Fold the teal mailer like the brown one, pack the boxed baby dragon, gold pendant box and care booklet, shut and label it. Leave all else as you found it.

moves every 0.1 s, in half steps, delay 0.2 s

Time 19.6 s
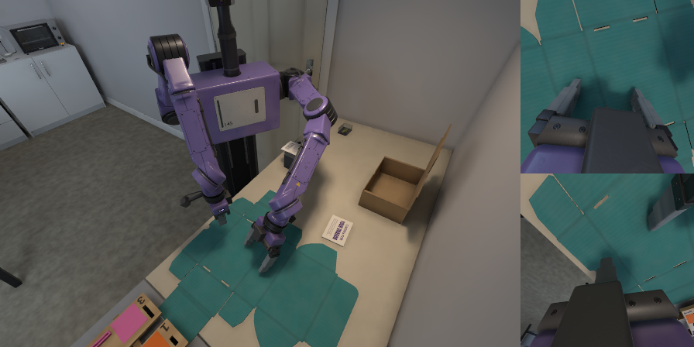C543 R455670372500600500547500412000e434549419 L482679345455586477453500588094e541604429

hold
R501496496 L500520500501500498500
R501464496
R495430497
R469422501e464460550
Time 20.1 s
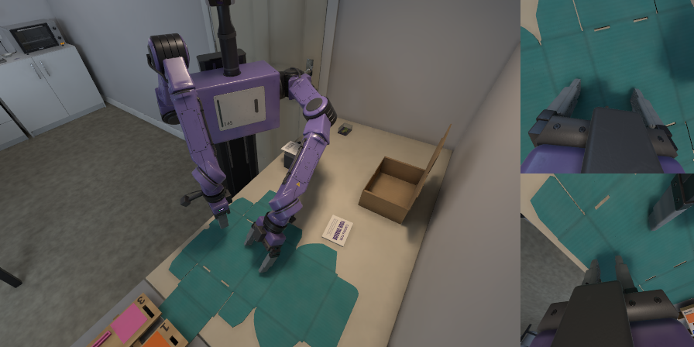C543 R455669372500600499547499412030e434548420 L482680345455586476453500588094e541604429

R438436507e453462544
R408466510e443470530
R392488511e439476519
R384502513e437482511
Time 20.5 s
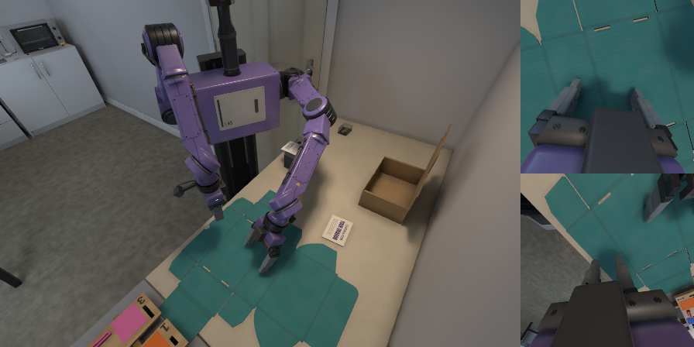C543 R451658373500600499547499412030e429543426 L482680345455586476453500588094e540604429

R382508514e438486508
R380510514e438490508
R386510513e442494508
R418508509
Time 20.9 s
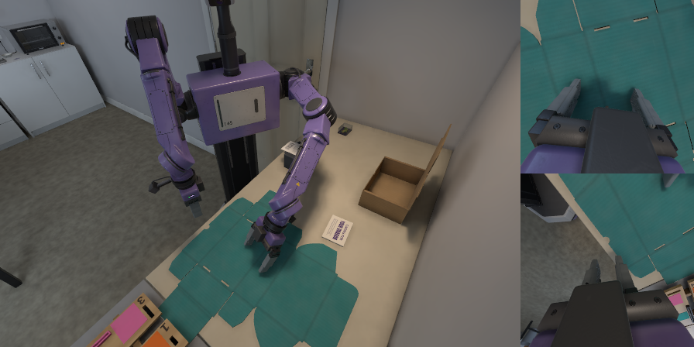C543 R431657375501600499547499412030e416539429 L482680345455586476453500588094e541604429

hold
R485502497
hold
R499502496
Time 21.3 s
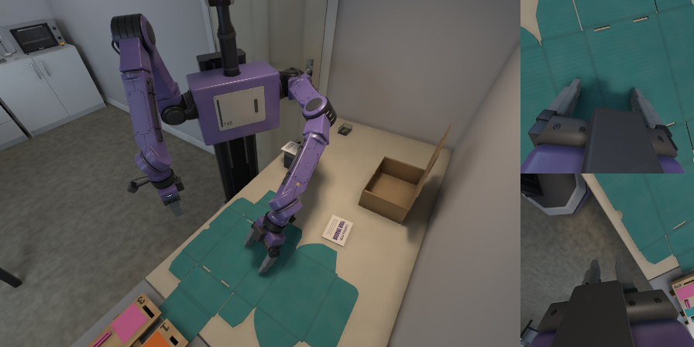C543 R418658377501600499547499412030e410538429 L482680345455586476453500588094e541604429

hold
R513510487500494500508 L498522500
R539522472500482498500 L498526500
R562536457497470497508 L496530499
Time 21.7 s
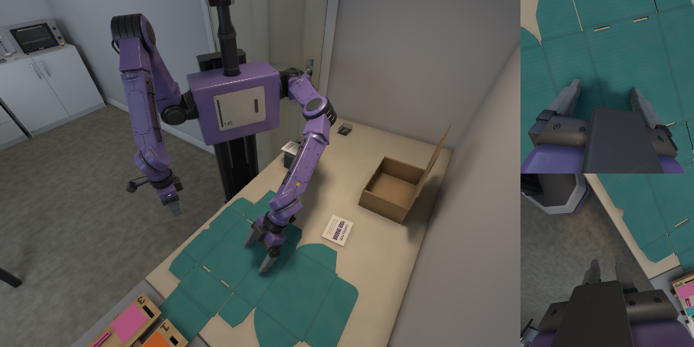C543 R418658377500600499547499412037e411538429 L482680345455586476453500588094e541604429

R574544449497462497500
R576550447497460497507
R569556451495460497500
R554568460495462495508
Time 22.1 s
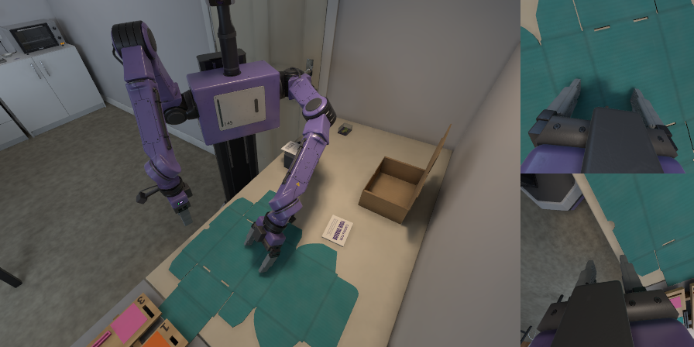C543 R429664370502600498563497422052e413543420 L482680345455586476453500588094e540604429

R537580473495462495500
R522582480497468497500
R513574487497478497500
R511554487
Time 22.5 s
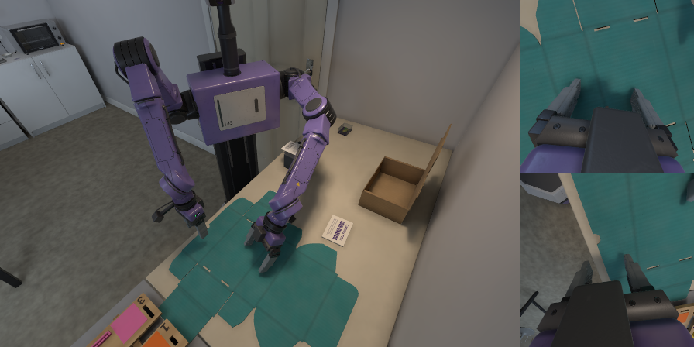C543 R436675366504600497578495437060e415551409 L482680345455586476453500588094e540604429

R517532484
R519514483
R515506484
hold
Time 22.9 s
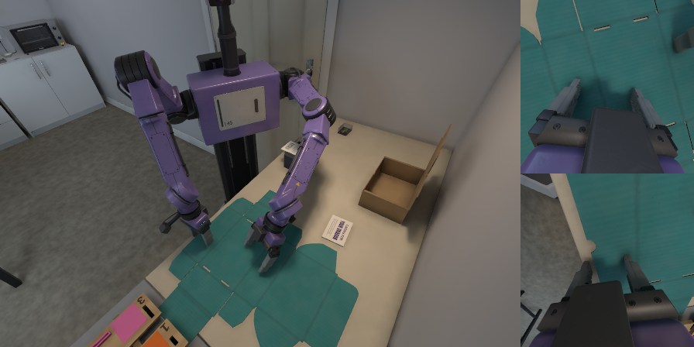C543 R438681364505600496581493441061e417555405 L482680345455586476453500588094e540604429

R506506490
hold
hold
R506504490
R509502488
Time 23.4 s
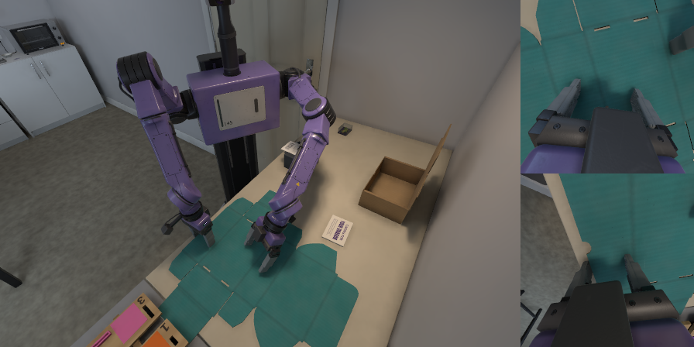C543 R439681364505600496581494441062e417556405 L482680345455586476453500588094e540604429

R511492487
R511478487e505488513
R515466484
R518462481
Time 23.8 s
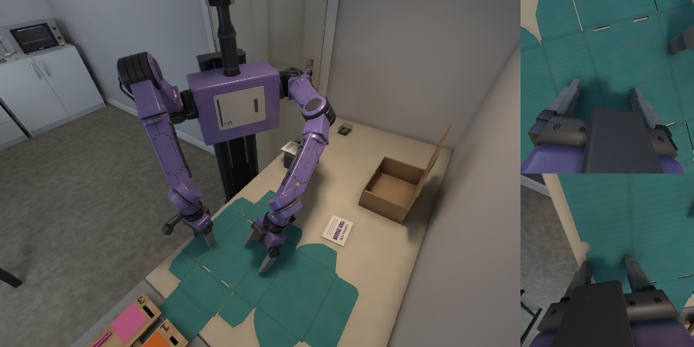C543 R439680363505600497581494441063e418555405 L482680345456586476453500588094e540604429

R524460478
R527460477
R531460474500500498506
R532464472
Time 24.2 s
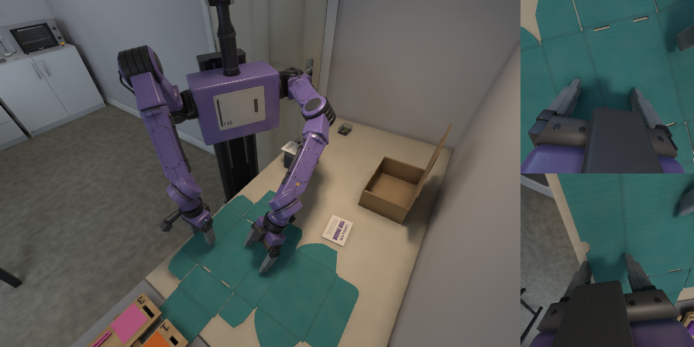C543 R441674362504600497581495441064e418552408 L483680345456587476453500588093e540604429

R529476477
hold
hold
hold
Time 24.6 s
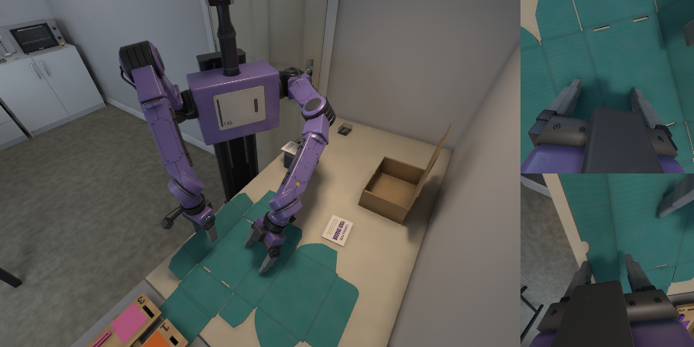C543 R444668360503600497581496442063e419551410 L483680345456586476453500588093e540604429

hold
hold
hold
hold
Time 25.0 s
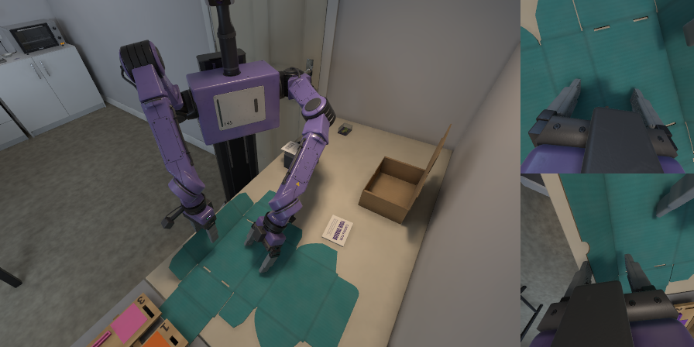C543 R445668360504600497581495442062e419551410 L483680345456586476453500588093e540604429

R492508502
R477514516
R461530528
R454544531500500498510
R464562521500500500500
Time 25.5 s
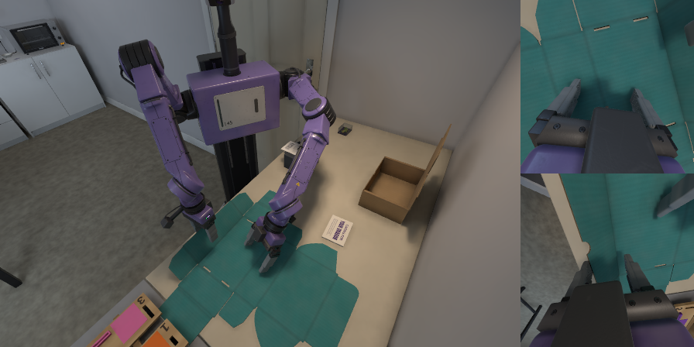C543 R444669360505600496581494442060e418550410 L483680345455586476453500588093e540604429

R481572509500500500490
R496558499
hold
hold
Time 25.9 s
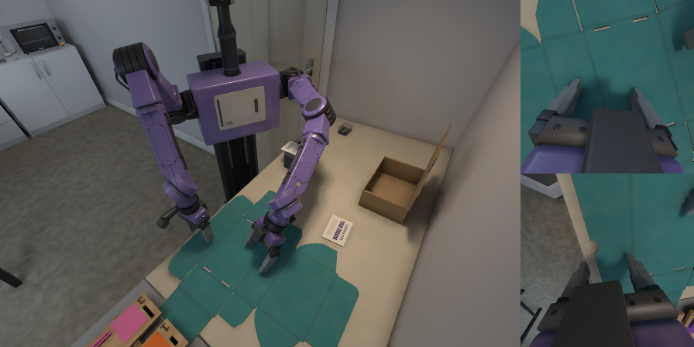C543 R438678365506600496581493442060e416553406 L483680345455586476453500588093e540604429

hold
hold
hold
hold
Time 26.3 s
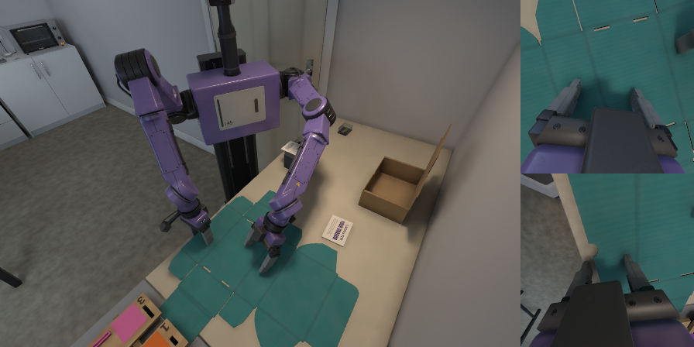C543 R438680365506600495581493442060e416554406 L483680345455586476453500588093e540604429

R513506485
R523502476
R528490473
R523476476
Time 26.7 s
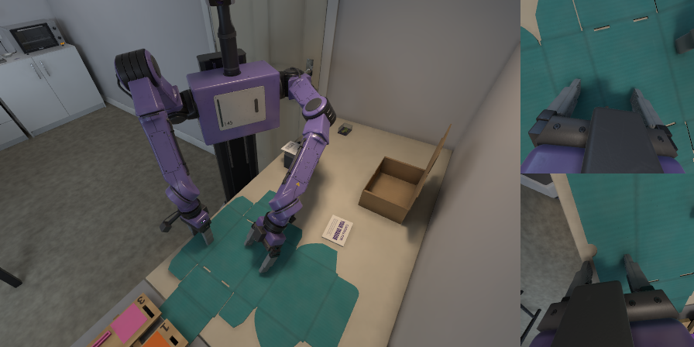C543 R439681364506600496581493442060e417555405 L483680345456586476453500588093e540604429

R524464478
R528460473
R536462469
R543464463500500498500e517494510
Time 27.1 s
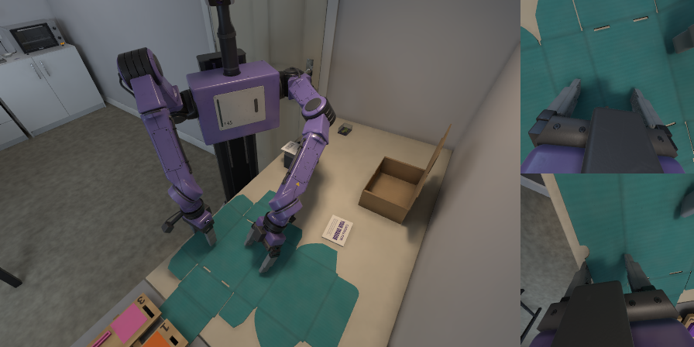C543 R442675362505600496581494441063e418553407 L483680345456586476453500588093e540604429

R551466457503500495500
R558466451504500493506
R560472451508500490500
R558480451512500489500
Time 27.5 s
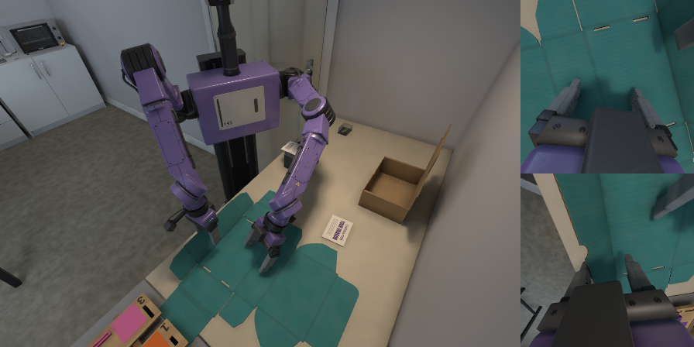C543 R449668357505600498581494441061e420553408 L483680345456586476453500588093e540604429

R560498449514500489510
R563518446516500488500
R562542448514502489488
R555560454512502491500
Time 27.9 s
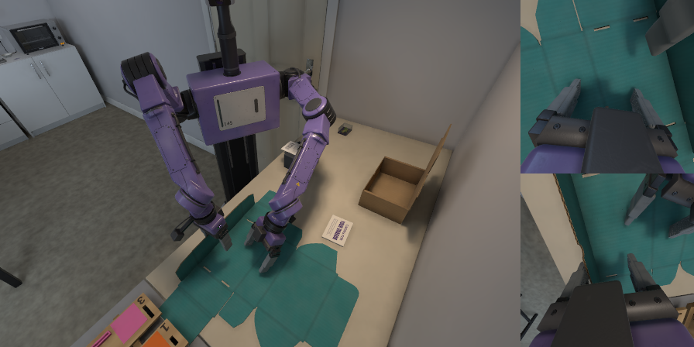C543 R458666350511599505581494441071e420559402 L483680345456586476453500588093e540604429

R541564466
R525556476503500495500
R515548484
R509540488499498496500
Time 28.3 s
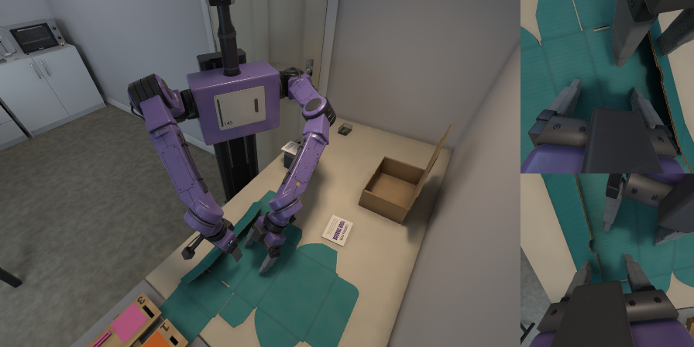C543 R465672345513599511580496440062e423568396 L483680345456586476453500588093e540605429

R492512502494498508500 L494530499
R471486517490496517483
R446478533486498520500
R433476545487498513481
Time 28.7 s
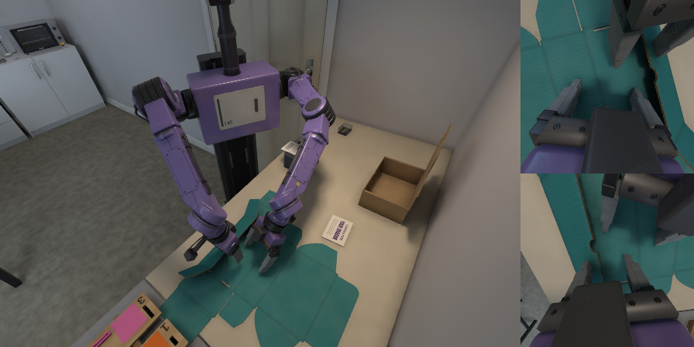C543 R464673346508599509581499441049e426567397 L483680345455586476453500588092e540604429

R422488551490500509500e484432553
R422494551491500506500e483442549
R443500536e488460536
R467502518497500503500e492478518
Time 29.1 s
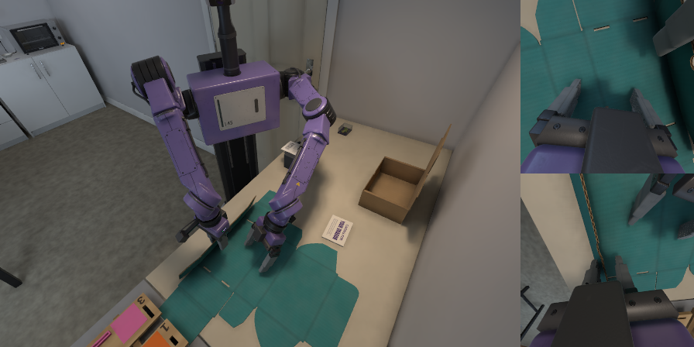C543 R453669354501600502581500441030e424556406 L483680345455586476453500588092e540604429

hold
R497504497500500502470
hold
hold
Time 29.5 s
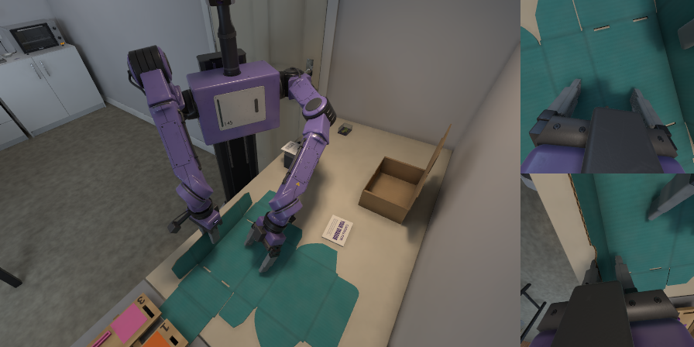C543 R448669357500600500581500441026e423553408 L483680345455586476453500588092e540604429

hold
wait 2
L498506500
L498484500
R499506502502506501500 L498480500
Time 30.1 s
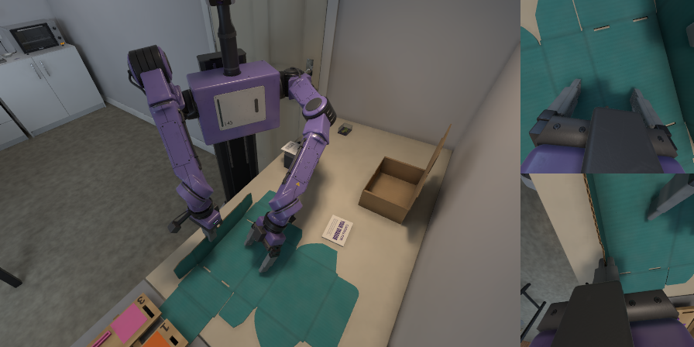C543 R449669357500600499581500441003e423553408 L483680345455586476453500588093e540604429

R501506512502512500500
R507506529502522500500
R513506544502532500500
R521506553502540500500
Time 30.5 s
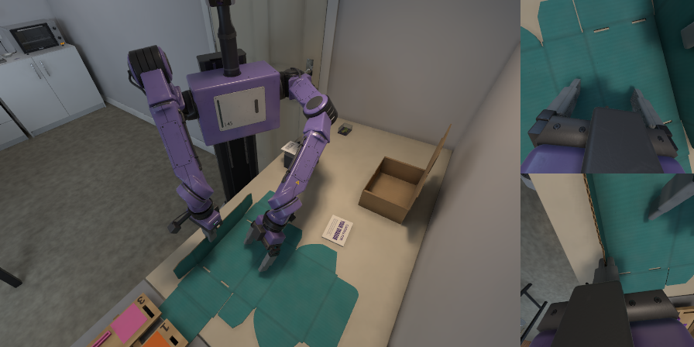C543 R449669357500600500579500439003e424552410 L482677345456587477453500588094e541602429

R524506558502544500500 L502500500
R524506558502544500500
R523506554502542501500
R519506545502534501500
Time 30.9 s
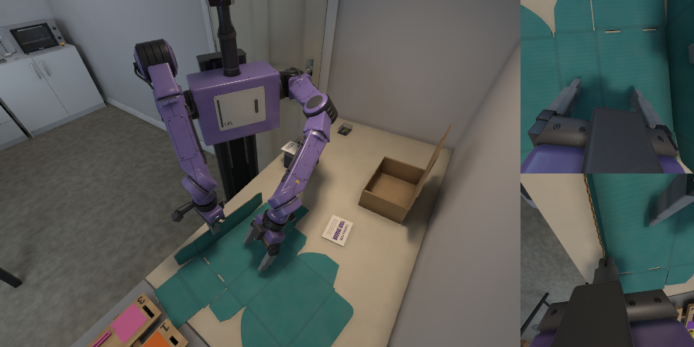C543 R451669364500600500567500425003e428550414 L482677345456587477453500588094e541601429

R516506533502526501500
R509506520502516500500 L500506500
L500512500
L500518500
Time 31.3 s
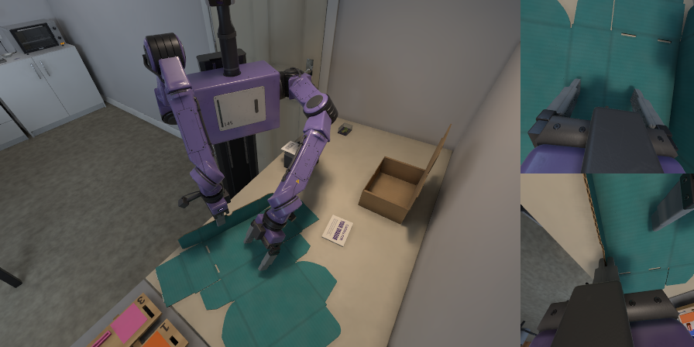C543 R455669372500600500549500413003e433548419 L482677345456587477453500588094e541601429

L500520498
L500526500
R500506502502502500527 L500530500
R502506500 L500528500
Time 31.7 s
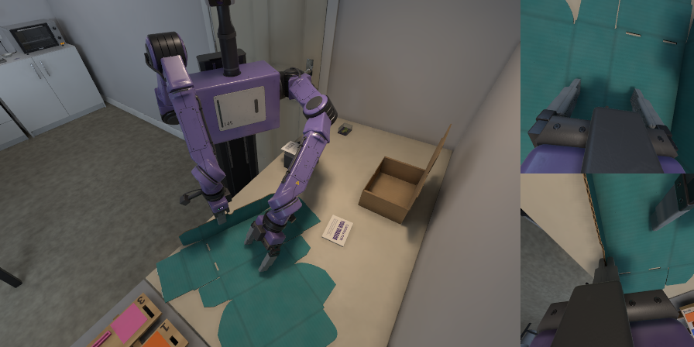C543 R455669373500600500548500412003e433548420 L482679345456587477453500588094e540603429

R503500495
R504466491
R498430492
R471420499e465460551
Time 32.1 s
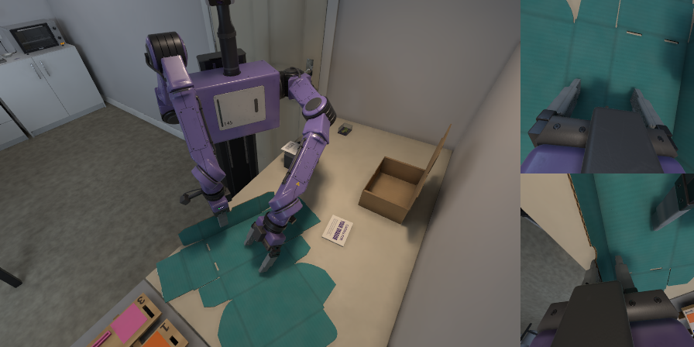C543 R455669373500600500547500412030e433548419 L482680345455586476453500588094e540604429

R439436504e452462548
R409466507
R391490509
R383504509
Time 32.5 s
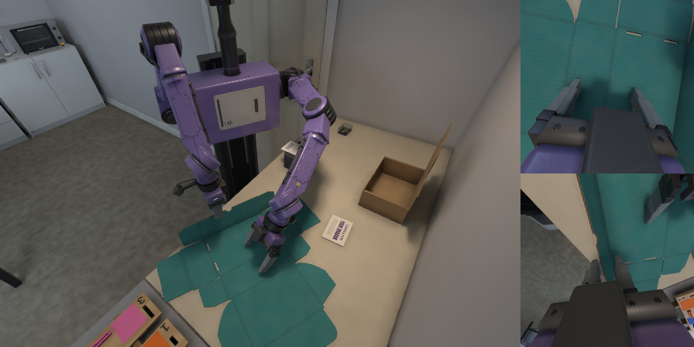C543 R449657374500600500547500412030e425541427 L482680345455586476453500588094e540604429

R379508510
R380510512
R385510511
R417508507
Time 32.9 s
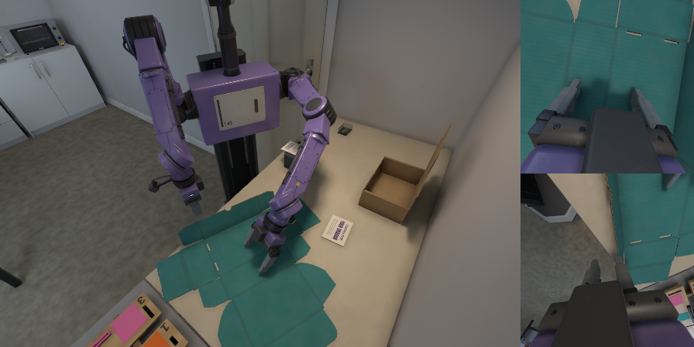C543 R431656376501600500547500412030e414539429 L482680345455586476453500588094e540604429

hold
R485504497
hold
hold
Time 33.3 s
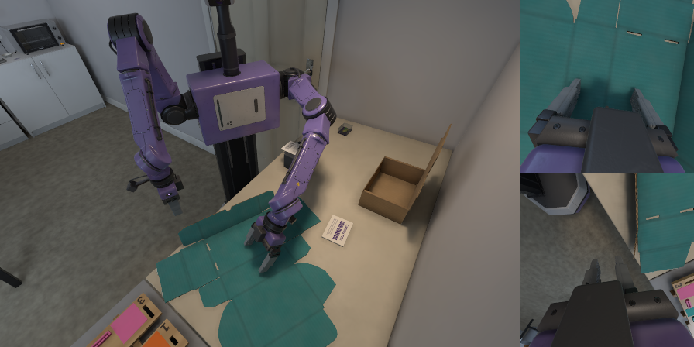C543 R418657378501600500547500412030e408538430 L482680345455586476453500588094e540604429

R496544493e514514466
R494586491500498502500
R491620490
R496624484500498502520
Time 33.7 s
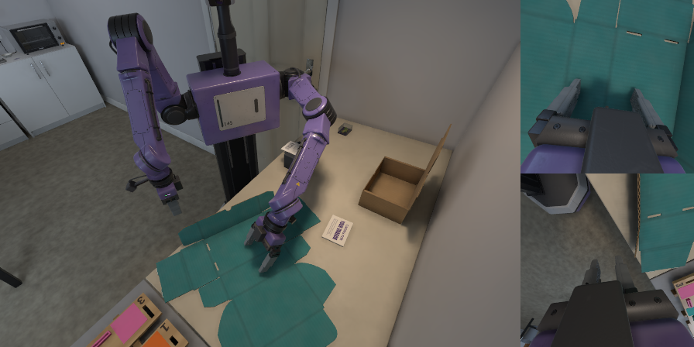C543 R417660378500600500547500412030e410540425 L482680345455586476453500588094e540604429

R511596452
R529560421500500500512
R535526412
R534508428500500500504
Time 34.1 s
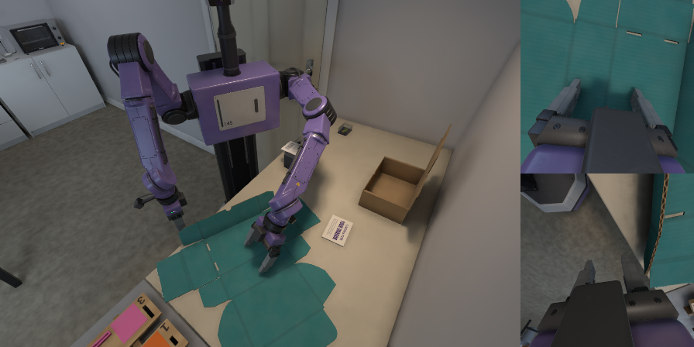C543 R417676375499600501548501412050e412548413 L482680345455586476453500588094e540604429

R536498450
R544492469500500500512
R552486484
R559482496500500500506
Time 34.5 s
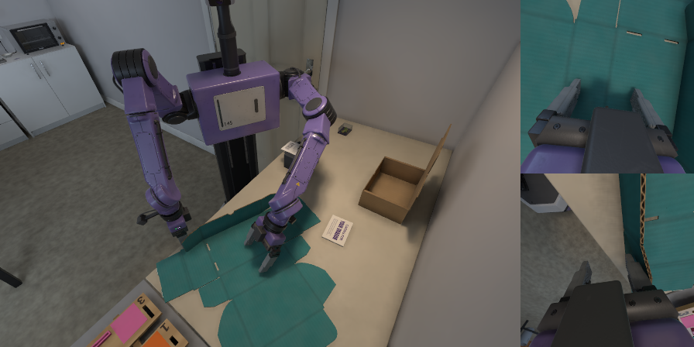C543 R423679363499600501548501412075e416554406 L482680345455586476453500588094e540604429

R560480502
R560480502500500500481
R554484504
R549490507500500500473e531492517
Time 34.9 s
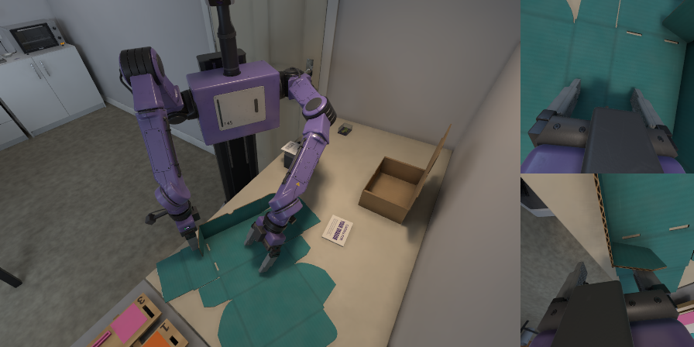C543 R432676363499600501548501412077e421552409 L482680345455586476453500588094e540604429

R543494508e528494516
R538500512502500500478e524498513
R535502510e521498509
R531504511
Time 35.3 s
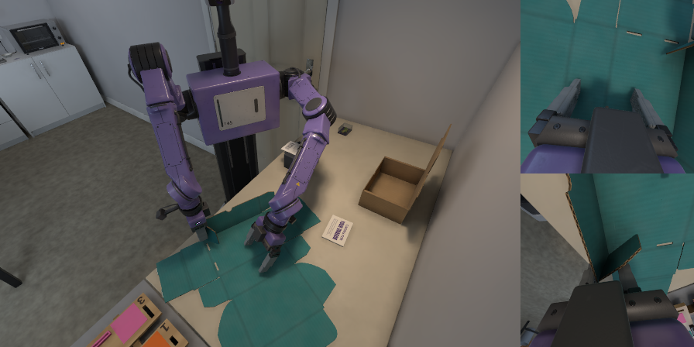C543 R440674365499600500548500412024e426551411 L482680345455586476453500588094e540604429

R524504507
hold
hold
R501502496500500500493
